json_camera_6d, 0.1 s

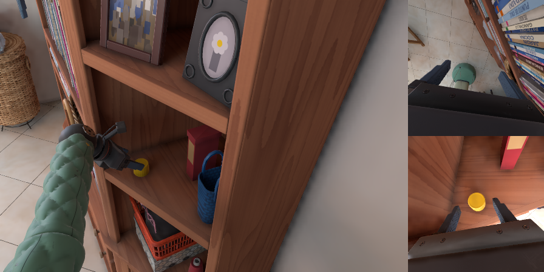R -220 70 950, 43 27 86, 70 50 -51, 74. L -672 -429 1076, -8 76 64, 96 23 -16, 110. Camera 754, 7 -76 -64
{"right": {"position": [-0.220, 0.070, 0.950], "rotation": [0.568, -0.823, -0.026, 0.700, 0.499, -0.511], "gripper": 0.074}, "left": {"position": [-0.672, -0.429, 1.076], "rotation": [0.268, -0.603, 0.751, 0.960, 0.229, -0.158], "gripper": 0.110}}

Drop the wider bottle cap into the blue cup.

{"right": {"position": [-0.217, 0.075, 0.959], "rotation": [0.568, -0.823, -0.026, 0.700, 0.499, -0.511], "gripper": 0.074}, "left": {"position": [-0.672, -0.429, 1.076], "rotation": [0.267, -0.603, 0.752, 0.960, 0.230, -0.157], "gripper": 0.110}}
